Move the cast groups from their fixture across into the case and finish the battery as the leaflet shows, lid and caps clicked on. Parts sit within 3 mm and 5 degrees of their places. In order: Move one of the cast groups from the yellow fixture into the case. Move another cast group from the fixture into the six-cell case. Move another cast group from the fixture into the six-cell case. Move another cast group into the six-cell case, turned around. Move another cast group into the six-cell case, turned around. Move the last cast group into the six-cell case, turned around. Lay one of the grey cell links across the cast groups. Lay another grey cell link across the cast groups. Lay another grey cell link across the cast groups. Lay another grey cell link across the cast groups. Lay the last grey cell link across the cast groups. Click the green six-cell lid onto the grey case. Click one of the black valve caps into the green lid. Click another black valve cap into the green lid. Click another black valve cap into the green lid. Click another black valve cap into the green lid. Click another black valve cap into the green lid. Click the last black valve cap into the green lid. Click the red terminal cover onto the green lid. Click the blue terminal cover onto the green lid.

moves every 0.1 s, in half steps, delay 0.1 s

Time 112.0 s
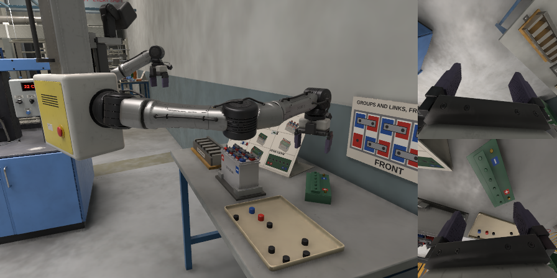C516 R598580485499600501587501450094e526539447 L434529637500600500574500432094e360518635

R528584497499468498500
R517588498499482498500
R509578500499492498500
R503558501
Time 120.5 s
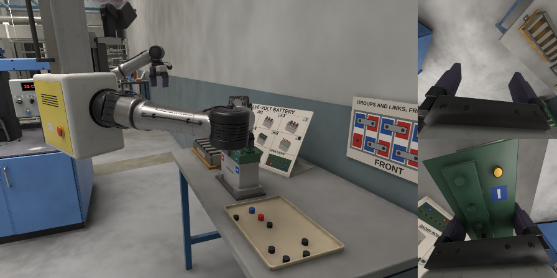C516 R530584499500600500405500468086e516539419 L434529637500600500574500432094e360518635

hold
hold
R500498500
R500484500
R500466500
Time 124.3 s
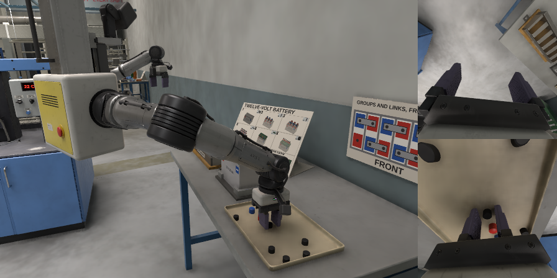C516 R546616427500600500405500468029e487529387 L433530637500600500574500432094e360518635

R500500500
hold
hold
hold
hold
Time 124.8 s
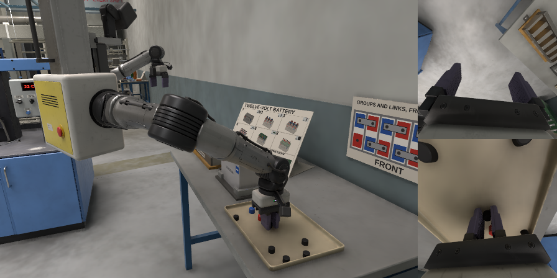C516 R546617427500600500405500468016e488529387 L433529637500600500574500432094e360518635

R500498500
R500484500
R500464500
R502434499
R502406499
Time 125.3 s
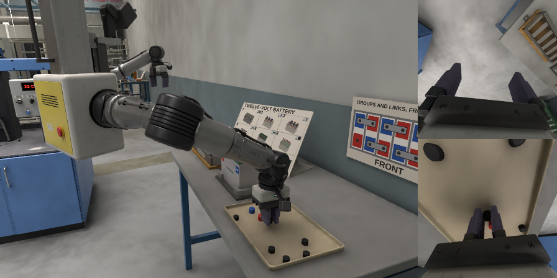C516 R546609427500600500405500468016e485527386 L433529637500600500574500432094e360518635

R500388504500498500500e469488482
R497382513500494500500e475494486
R494384528501488502500e487496493
R491390545499478503500e503498501
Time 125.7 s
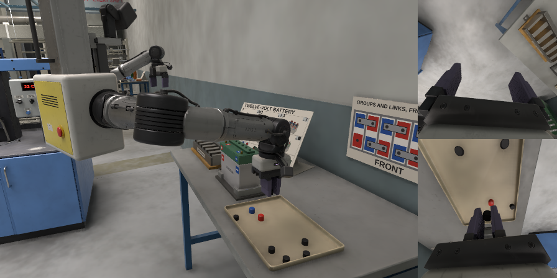C516 R545584430500600500407501463016e479525383 L433529637500600500574500432094e360518635

R486408570498464501500
R480430595500454500500
R477458610500446500500
R474480618501442502500
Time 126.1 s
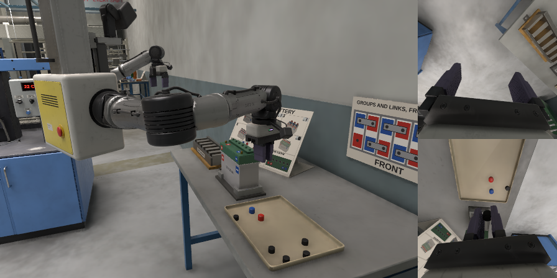C516 R542569445501600500420500440016e484525385 L433530637500600500574500432094e360518635

R474494623501440502500
R474500623500440500500
R474500623500440500500
R473500621500440500500
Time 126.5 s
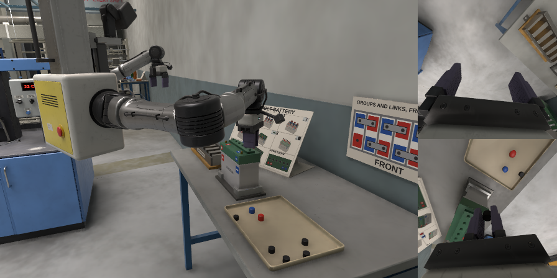C516 R536567474500600500459500409016e503530400 L433529637500600500574500432094e360518635

R475500620500442500500
R475500620500440500500
R474500618501442502500e561520599
R474500614500444500500
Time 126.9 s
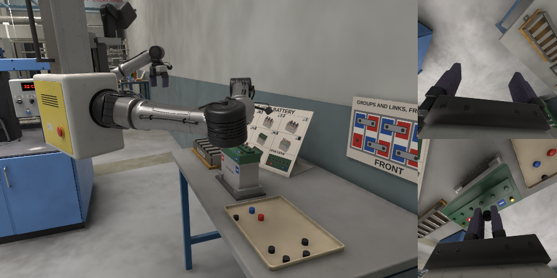C516 R530568500500600500503500400016e517536421 L434529637500600500574500432094e360518635

R479502597502452499500
R484506575502462499500
R491516545500476500500
R496524520500490500500
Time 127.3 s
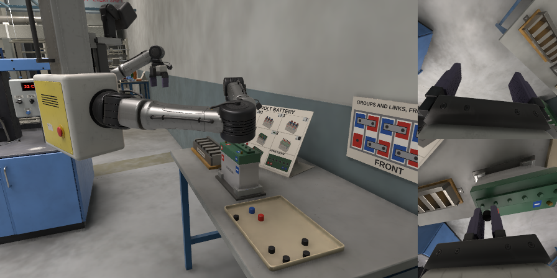C516 R527569517500600500531500405016e523539437 L433529637500600500574500432094e360518635

R498518505
hold
hold
hold
hold
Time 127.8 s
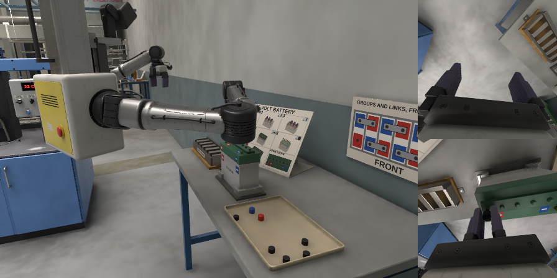C516 R526571518500600500532500405016e524540437 L434529637500600500574500432094e360518635

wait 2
R502506499
R502514499
R502518499
R502518499
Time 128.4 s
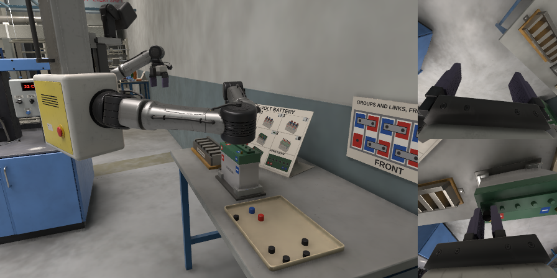C516 R527573518500600500532500405016e523540437 L434529637500600500574500432094e360518635

R500518500
R500518500
R499516498
hold
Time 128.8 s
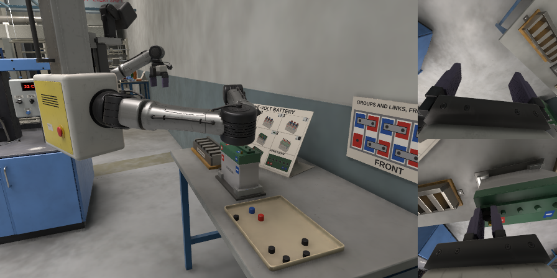C516 R527575518500600501532500405017e523541437 L434529637500600500574500432094e360518635

hold
R499512498
hold
R499504498
R499498498
hold
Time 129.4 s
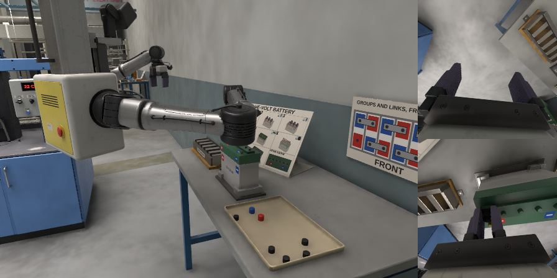C516 R527576518500600500532500405016e523541437 L433530637500600500574500432094e360518635

hold
R499498498498500501515
hold
R499500498500500500509
hold
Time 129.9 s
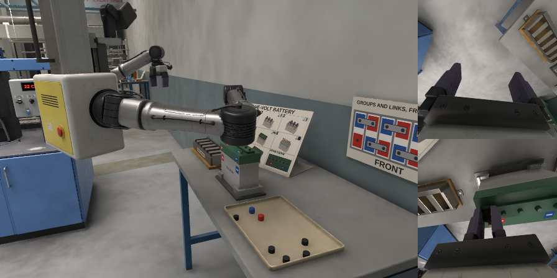C516 R527576518500600500532500405016e523541437 L433529637500600500574500432094e360518635

hold
hold
R500496500
R500482500
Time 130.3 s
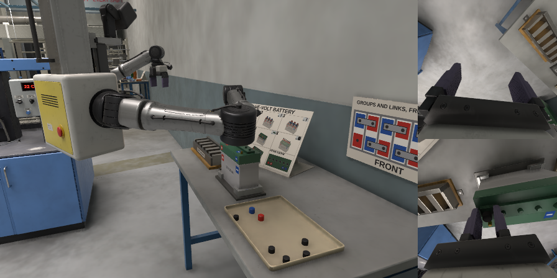C516 R527575518500600500532500405025e523541437 L433529637500600500574500432094e360518635

R503468496500498500504
R509466478
R517474454500498500500
R527486420500496500500
